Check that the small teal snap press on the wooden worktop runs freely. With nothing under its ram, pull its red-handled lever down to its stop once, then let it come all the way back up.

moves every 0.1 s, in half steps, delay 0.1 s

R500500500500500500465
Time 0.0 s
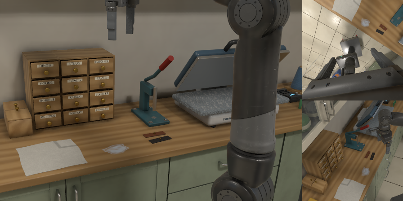C520 R481541495500600500531500595110e556515436

R508502509500502500500
R520508521500504502500
R535516539503508504500
R547522551505510503500
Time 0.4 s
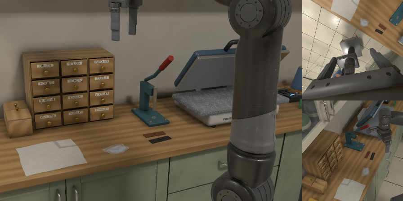C520 R484542498499600500533500594099e557515436

R555524564505512503500
R561526571505514505500
R561530573505516505500
R561530573505516505500
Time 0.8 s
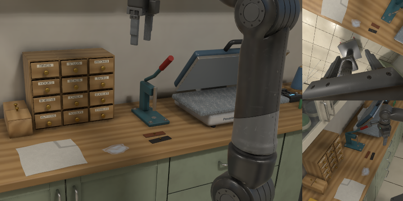C520 R496547512495600504542499591075e559515435

R559532575505518505500
R560530577507518505500
R558530577507518505500
R556532578507520507500
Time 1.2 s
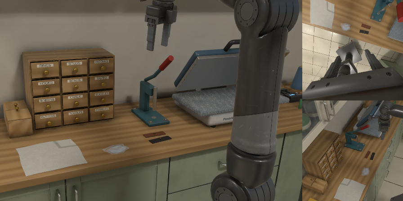C520 R509554529492599508554497584075e560515437

R552534580507522507500
R550532581507522507500
R547532583510526509500
R543534586510528509500
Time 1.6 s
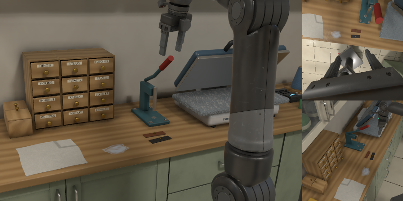C520 R518561544489598514565497576075e557515442

R534534583510530509500
R524532579510530510500
R511526567510528510500
R501522555510526509500
